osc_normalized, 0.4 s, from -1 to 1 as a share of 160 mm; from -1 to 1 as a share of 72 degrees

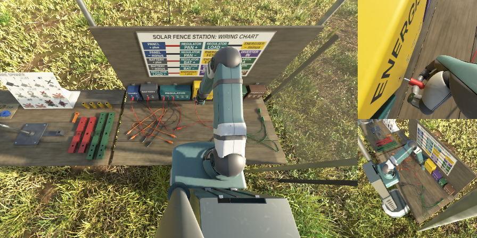R 578 43 61, 40 57 -72, -13 -74 -66, 1, tips 19 36 106, 18 59 107, 6 45 62. Base. Head 0 64. Camera 2 173 899, 44 0 -90, 0 -100 0

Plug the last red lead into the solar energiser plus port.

[0.051, -0.007, 0.009, -0.001, 0.002, -0.007, 1.00, 0.000, 0.000, 0.000, 0.000, 0.000, 0.000, 0.000, 0.000, 0.000, 0.000, 0.000, 0.000, 0.000, 0.000]
